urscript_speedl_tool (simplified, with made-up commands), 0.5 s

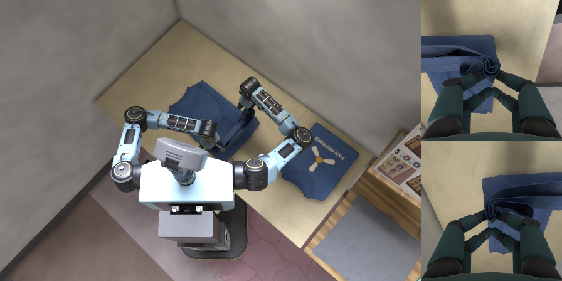R 38 1508 698, -4 100 4, -70 0 -72, 1, tips 18 -8 127, 19 10 127, -19 5 127, -19 -5 127. L -140 1510 505, -4 100 4, -70 0 -72, 1, tips 19 6 127, 19 -11 127, -19 -5 127, -19 5 127. Base. Camera 1700, -9 94 33, 100 9 0

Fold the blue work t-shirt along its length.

right: speedl(in_tool([-0.001, 0.000, 0.000, 0.00, 0.00, 0.00]), a=5)
right: rq_move(255)
right: set_thumb([0.000, 0.000, 0.000])
right: set_index([0.000, 0.000, 0.000])
right: set_middle([0.000, 0.000, 0.000])
right: set_ring([0.000, 0.000, 0.000])
left: speedl(in_tool([0.000, 0.000, 0.000, 0.00, 0.00, 0.00]), a=5)
left: rq_move(255)
left: set_thumb([0.000, 0.000, 0.000])
left: set_index([0.000, 0.000, 0.000])
left: set_middle([0.000, 0.000, 0.000])
left: set_ring([0.000, 0.000, 0.000])
set_base([0.177, 0.226, 0.000])
